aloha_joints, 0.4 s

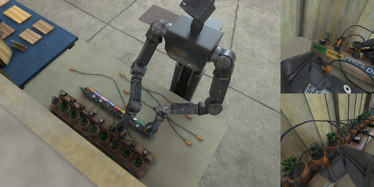R joints 30 10 -37 81 -8 -60 118, 652 -71 116, 55 55 -63, 56 -80 -21, 0, tips 20 30 90, 15 48 91, 6 38 53, -9 36 47, -19 35 43. L joints 19 20 -61 92 -36 -52 144, 528 6 55, 57 -62 -54, -75 -66 -3, 2, tips 14 -28 91, 16 -48 92, 6 -38 53, -9 -37 47, -18 -35 42. Torso joints 824. Base. Camera 908 244 1314, -41 -29 -87, -58 81 0
[0.335, 0.344, -1.058, 1.607, -0.634, -0.914, 2.509, 0.03, 0.014, -0.028, 0.091, 0.016, -0.048, 0.092, 0.006, -0.038, 0.053, -0.009, -0.037, 0.047, -0.018, -0.035, 0.042, 0.527, 0.173, -0.638, 1.412, -0.138, -1.049, 2.055, 0.01, 0.020, 0.030, 0.090, 0.015, 0.048, 0.091, 0.006, 0.038, 0.053, -0.009, 0.036, 0.047, -0.019, 0.035, 0.043, 0.824, 0.000, 0.000, 0.000]

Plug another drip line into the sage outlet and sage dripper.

[0.362, 0.324, -1.083, 1.592, -0.570, -1.011, 2.371, 0.00, 0.017, -0.051, 0.076, 0.020, -0.027, 0.074, 0.006, -0.038, 0.053, -0.009, -0.037, 0.047, -0.018, -0.035, 0.043, 0.566, 0.142, -0.688, 1.369, -0.187, -1.169, 1.998, 0.00, 0.018, 0.051, 0.077, 0.020, 0.028, 0.076, 0.006, 0.038, 0.053, -0.009, 0.036, 0.046, -0.019, 0.035, 0.043, 0.824, 0.000, 0.000, 0.000]
